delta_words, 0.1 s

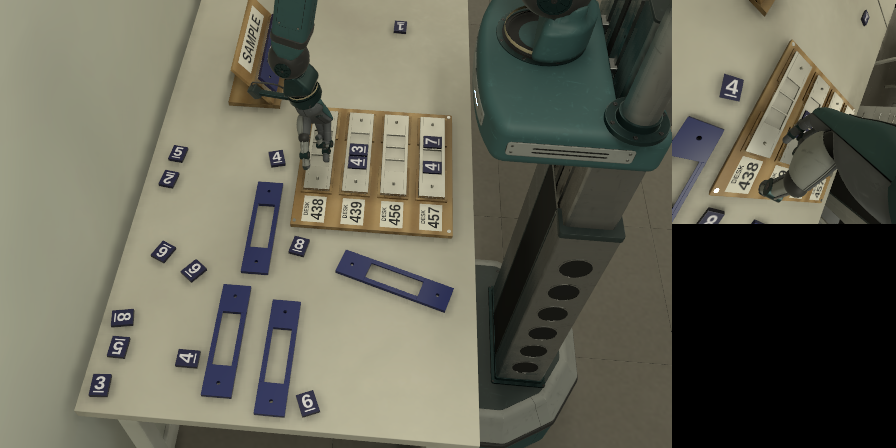R -37 1121 961, 3 77 -63, 47 55 69, 44, tips 15 6 124, 15 87 125, 6 43 74. Base. Camera 1989, 0 81 58, 100 0 0

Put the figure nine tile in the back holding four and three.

R left 30 up 1 near 25 tipnear 2 ccw 21 tipleft 9 close 1t500500500m500500500 B500500500
